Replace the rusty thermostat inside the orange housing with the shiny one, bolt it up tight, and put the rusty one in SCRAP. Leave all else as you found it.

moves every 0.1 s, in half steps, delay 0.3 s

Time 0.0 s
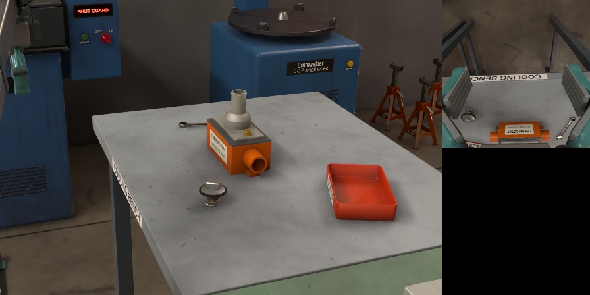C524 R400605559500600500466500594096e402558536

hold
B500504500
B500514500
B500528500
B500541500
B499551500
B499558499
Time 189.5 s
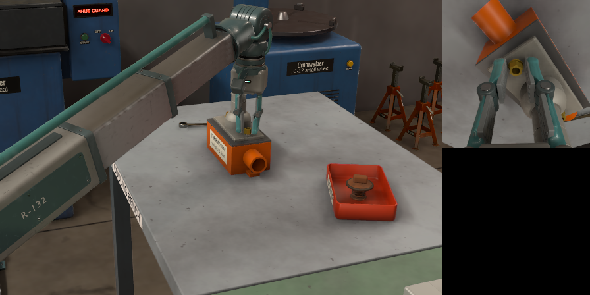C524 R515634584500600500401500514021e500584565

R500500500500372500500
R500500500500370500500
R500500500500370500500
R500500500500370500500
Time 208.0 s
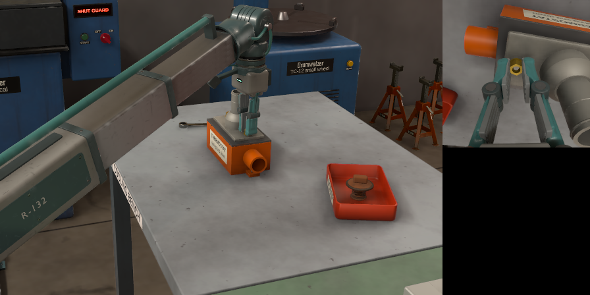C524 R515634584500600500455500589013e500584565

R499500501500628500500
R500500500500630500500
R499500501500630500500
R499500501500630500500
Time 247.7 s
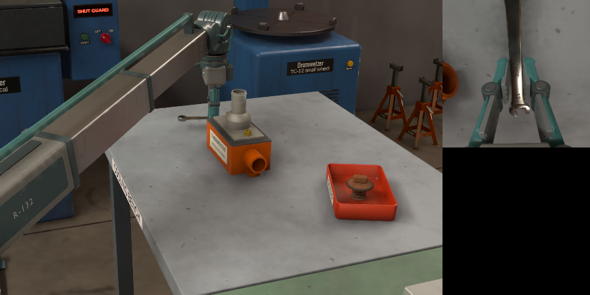C524 R495652646500600500486500599013e485597623

hold
hold
hold
R500502500500500500540
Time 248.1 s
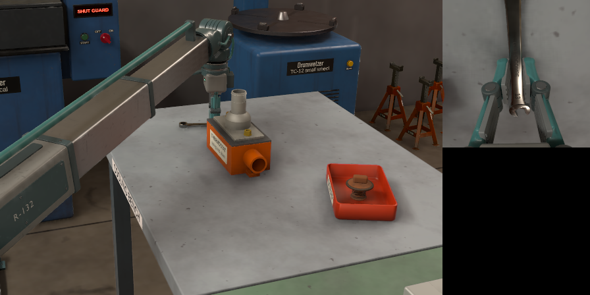C524 R496656647500600500487500599013e486602625

R500502500500500500540
R500502500499500501540
R500500500499500501540
R500500500500500500540
R500500500500500500540
R500500500500500500540
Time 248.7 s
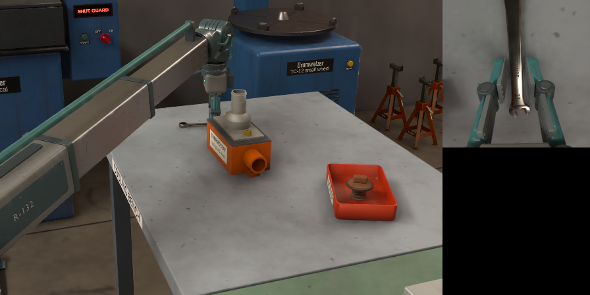C524 R496656647500600500487500599026e485602625

R500500500500500500529
hold
hold
R500498500
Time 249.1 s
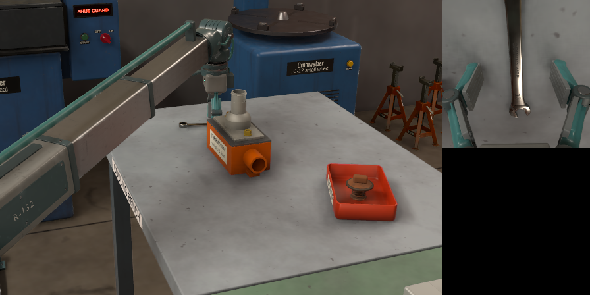C524 R496656647500600500487500599081e485602625

R500488500
R500472500
R500446500
R500422500
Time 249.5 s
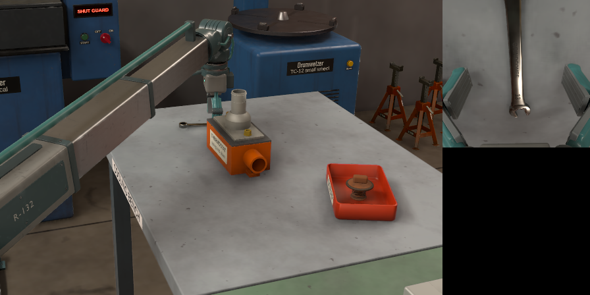C524 R496656647500600500487500599096e485602625

R500406500
R500398500
R500396500
R500396500
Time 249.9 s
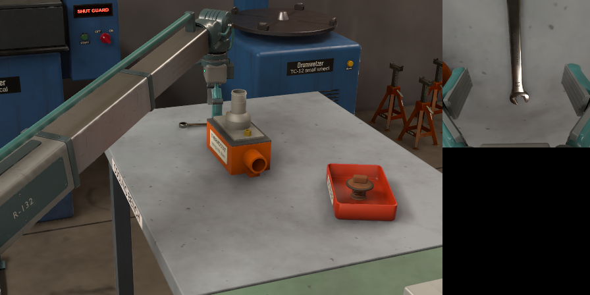C524 R496648647500600500487500599096e485595625

R500396500
R500398500
R500404500
R500414500
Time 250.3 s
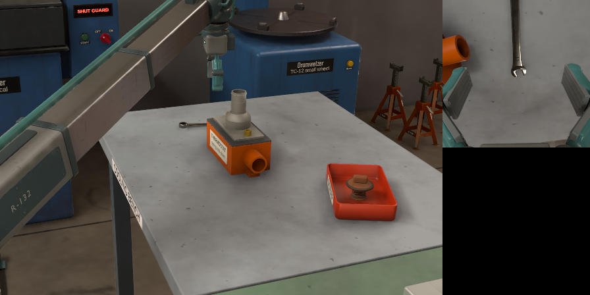C524 R496629647500600500487500599096e486578625

R500444500
hold
hold
hold
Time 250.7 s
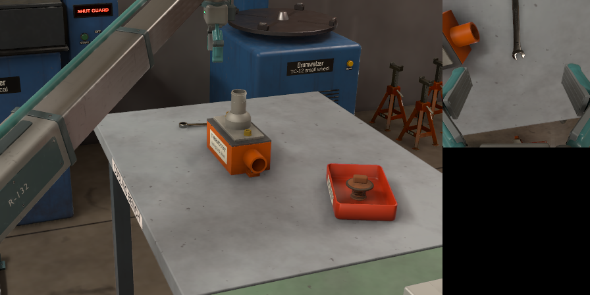C524 R496611647500600500487500599096e486562626

hold
hold
hold
R500502500
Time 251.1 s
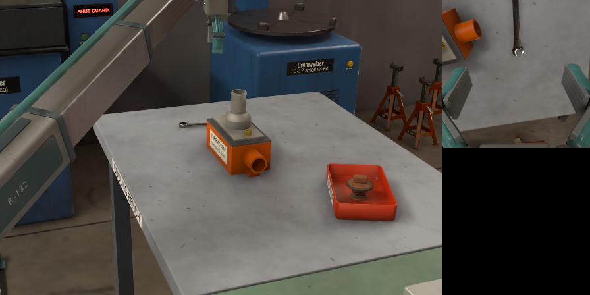C524 R496608647500600500487500599096e486559626

hold
hold
hold
hold
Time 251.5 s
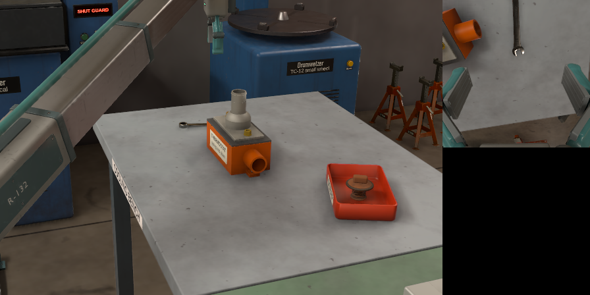C524 R496608647500600500487500599096e486559626

hold
hold
hold
hold
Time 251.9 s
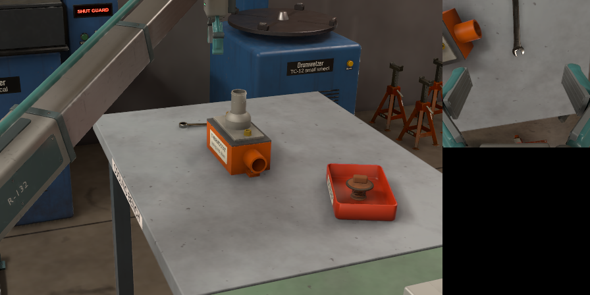C524 R496608647500600500487500599096e486559626

done
